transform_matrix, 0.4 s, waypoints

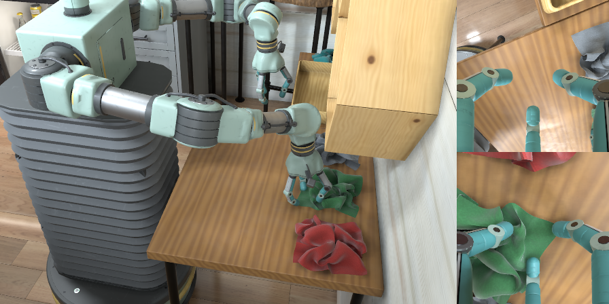R 644 -103 18, 16 -1 -99, -95 26 -15, 53, tips 0 -34 146, 30 17 146, -30 17 147. L 501 199 135, 11 0 -99, 98 17 11, 54, tips 0 35 147, 31 -18 147, -31 -17 147. Base. Camera 618 -999 846, -16 77 -62, 98 20 0
right matrix: -0.255 -0.954 0.158 0.644 -0.966 0.258 -0.006 -0.103 -0.035 -0.155 -0.987 0.018; gripper: 0.053; thumb: 0.000 -0.034 0.146; index: 0.030 0.017 0.146; middle: -0.030 0.017 0.147
left matrix: -0.170 0.979 0.113 0.501 0.985 0.172 -0.004 0.199 -0.023 0.111 -0.994 0.135; gripper: 0.054; thumb: 0.000 0.035 0.147; index: 0.031 -0.018 0.147; middle: -0.031 -0.017 0.147
base: 0.000 0.000 0.000

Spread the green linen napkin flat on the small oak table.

right matrix: -0.254 -0.955 0.152 0.643 -0.966 0.257 -0.003 -0.103 -0.036 -0.148 -0.988 0.015; gripper: 0.000; thumb: 0.000 -0.011 0.138; index: 0.002 0.001 0.134; middle: -0.001 0.001 0.133
left matrix: -0.170 0.979 0.113 0.501 0.985 0.172 -0.004 0.199 -0.023 0.110 -0.994 0.135; gripper: 0.055; middle: -0.031 -0.018 0.147
